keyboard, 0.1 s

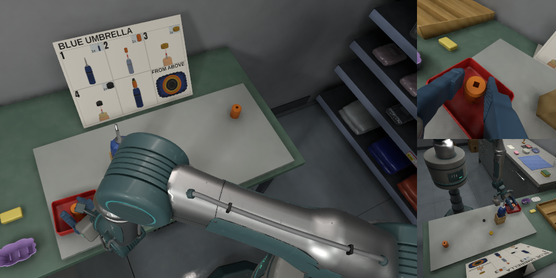R -263 951 334, -63 59 51, 62 -1 78, 41. Base. Camera 1015, 10 85 52, 99 -12 0

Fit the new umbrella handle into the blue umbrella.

> d2 r12
